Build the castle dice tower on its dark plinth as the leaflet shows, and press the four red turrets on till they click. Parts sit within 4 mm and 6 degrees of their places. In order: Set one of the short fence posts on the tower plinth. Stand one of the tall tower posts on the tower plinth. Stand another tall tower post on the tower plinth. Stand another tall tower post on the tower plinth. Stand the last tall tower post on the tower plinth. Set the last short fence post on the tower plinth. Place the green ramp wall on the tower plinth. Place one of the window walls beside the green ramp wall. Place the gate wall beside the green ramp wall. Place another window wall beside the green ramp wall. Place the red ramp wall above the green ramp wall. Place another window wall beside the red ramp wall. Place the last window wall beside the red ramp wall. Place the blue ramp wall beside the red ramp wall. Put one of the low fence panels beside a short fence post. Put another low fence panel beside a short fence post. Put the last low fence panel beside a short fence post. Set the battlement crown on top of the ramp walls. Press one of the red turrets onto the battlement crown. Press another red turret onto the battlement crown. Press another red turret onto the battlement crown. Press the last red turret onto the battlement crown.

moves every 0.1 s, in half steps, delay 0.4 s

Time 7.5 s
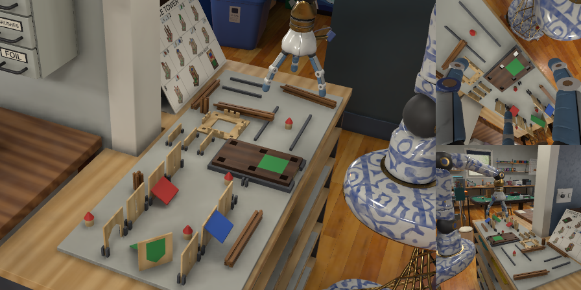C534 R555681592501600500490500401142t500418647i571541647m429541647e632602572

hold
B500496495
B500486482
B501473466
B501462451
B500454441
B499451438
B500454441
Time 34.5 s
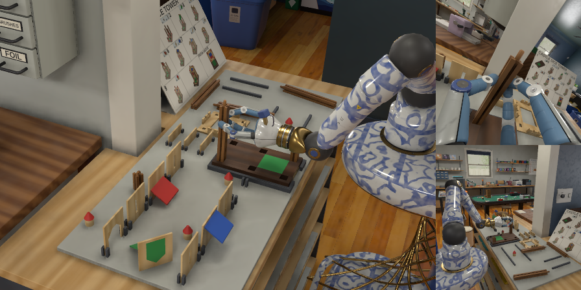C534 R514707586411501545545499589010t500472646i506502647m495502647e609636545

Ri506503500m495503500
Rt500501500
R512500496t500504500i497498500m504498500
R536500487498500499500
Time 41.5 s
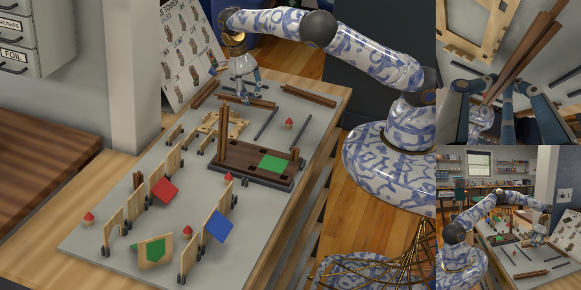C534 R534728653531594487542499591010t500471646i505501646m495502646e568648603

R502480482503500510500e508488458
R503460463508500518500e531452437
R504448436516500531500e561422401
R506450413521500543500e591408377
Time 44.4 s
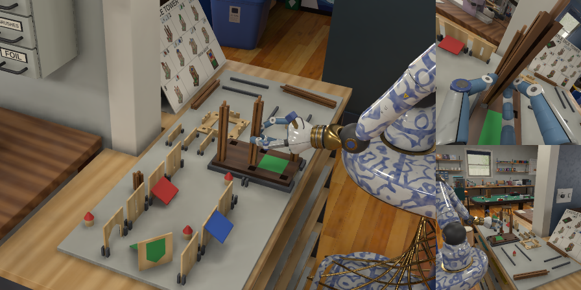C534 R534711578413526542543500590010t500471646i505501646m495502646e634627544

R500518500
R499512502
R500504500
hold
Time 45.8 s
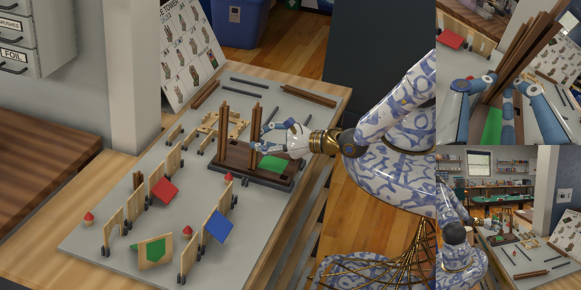C534 R534715577414528543545498589010t500471646i505501646m495502646e632630541

hold
hold
hold
R500508500
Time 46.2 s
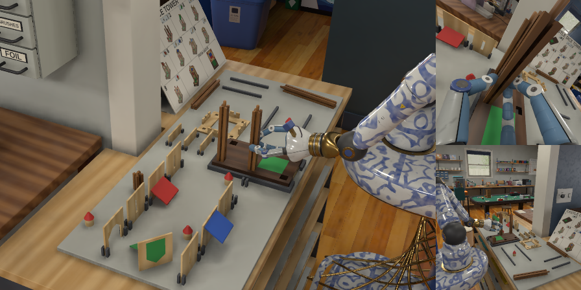C534 R534717577414528543545498590010t500471646i505501646m495502646e632632540

R500518500
R500514500
hold
hold
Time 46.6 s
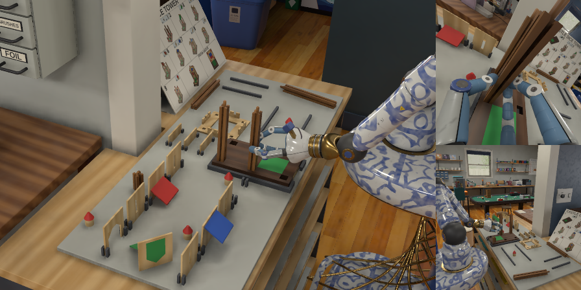C534 R534718577414528543545498589010t500471646i505501646m495502646e631632539

hold
Rt500510497i485493491m514492491
R502502501t500499500i499500500m501500500
Ri501500500m499500500
Rt500499499i501500499m499500499
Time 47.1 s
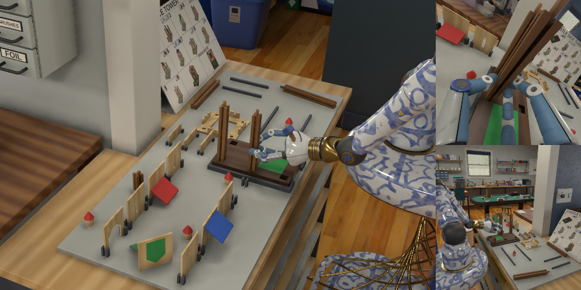C534 R534720577414527543545498589010t500471646i505501646m495502646e631634538

R500500500t500499500i501501499m499501499
Rt500498500i502501499m498501499
Rt500491500i510506500m490506500
Rt500485500i519512500m480512500
Ri522514500m478514500
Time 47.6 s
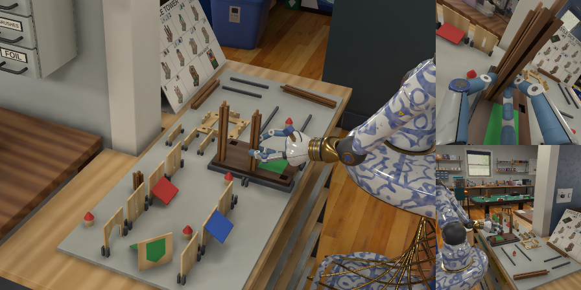C534 R535721577414528543545498590015t500469646i507502647m493503647e631634538

Rt500493500i516511500
Rt500500501
Rt500503500m496502500
Rt500504500
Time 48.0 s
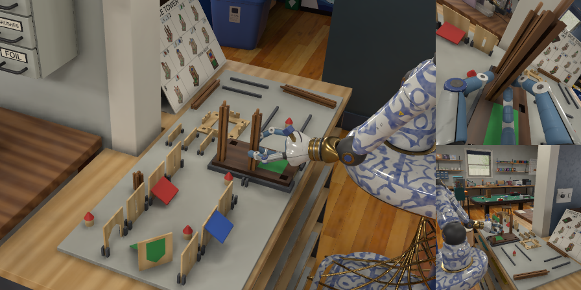C534 R535721577414528543545498590033t500461646i515507646m485508646e631634538

Rt500504500
Rt500504500
Rt500505500
Rt500505500
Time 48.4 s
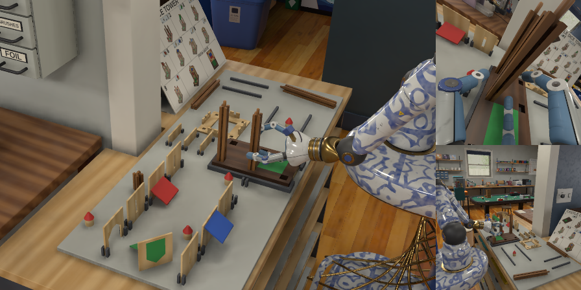C534 R535721577414528543545498590061t500455647i531518646m469518646e631634538

hold
hold
hold
hold
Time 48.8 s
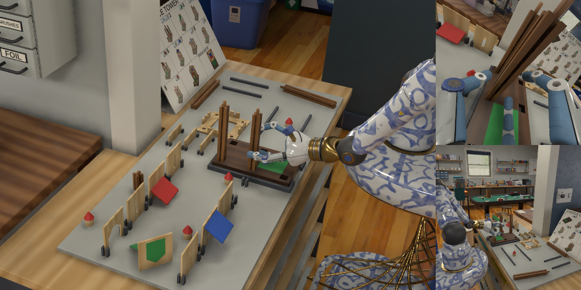C534 R535721577414528543545498589059t500460646i531518647m469518646e631634538

hold
hold
hold
hold
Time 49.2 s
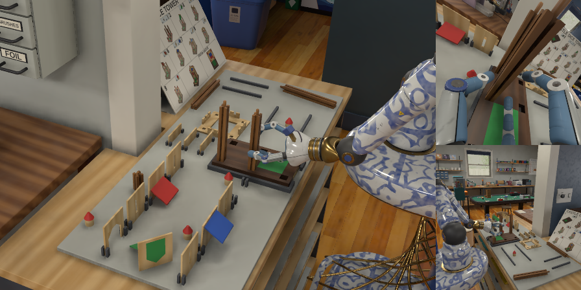C534 R535721577414528543545498589056t500464646i531518647m469518646e631634538

hold
hold
Re488490510
Re461472531
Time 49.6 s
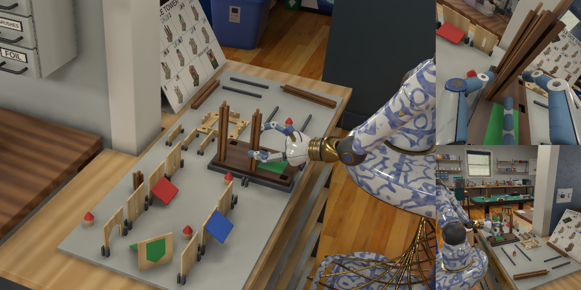C534 R535721577414528543545498589056t500464646i531518647m469518646e631634538

Re440462549
Re436464556
R498498499e437470556
R499498502e440476555
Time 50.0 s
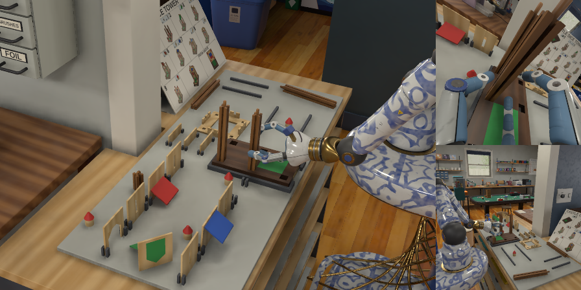C534 R535721577414528543544498590056t500464646i531518647m469518646e630634538

R499498502e443482554
Re445488553
R499498502e447492553
Re447496553
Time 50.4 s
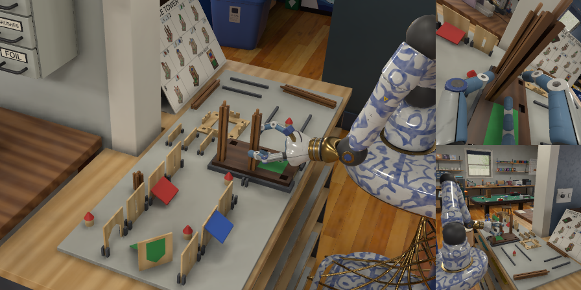C534 R535721577414528543545497589056t500464646i531518647m469518646e617627549

Re447502553
R513492494497500501500t500505500i496498500m504498500e471496540
R536480483497502501500e508484520
R543448481487504502500
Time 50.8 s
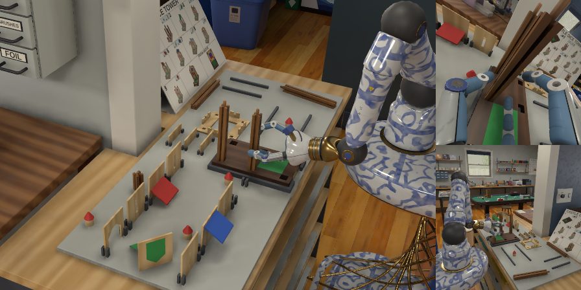C534 R535721577414528543544497590056t500464646i531518647m469518646e605624560

R530410494469510504500t500505499i493496498m507496499
R512386515454516505500t500501500i499499500m501500500
R504380531445520506500
R495388549438524508500t500498501m498501501
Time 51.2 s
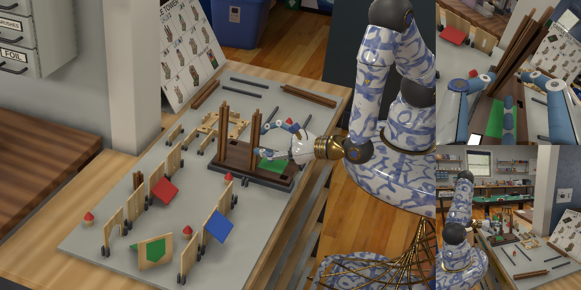C534 R539718575415529543545499589049t500468646i528516646m472516646e600622568

R488400570433530508500
R478418590430536507500
R474436603428540506500
R469456610428544504500
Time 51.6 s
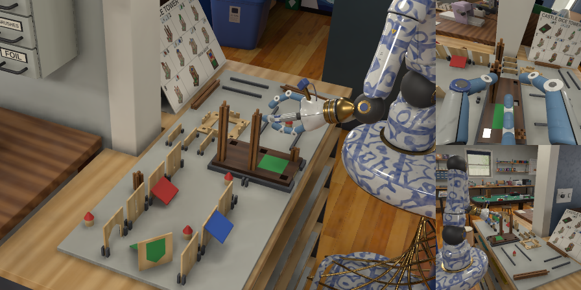C534 R542695578418540541555531578044t500470646i526515646m474515646e622606587

R469474610428548504500
R467490609431554503500
R465502609434556502500
R466512607436560501500
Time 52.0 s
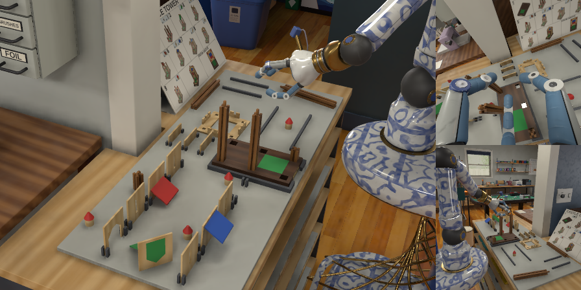C534 R538680597427558537568564535046t500469647i526515646m473516647e645602603

R467518603439564499500
R468524601442566496500
R467528599444568495500
R465534598449570494500
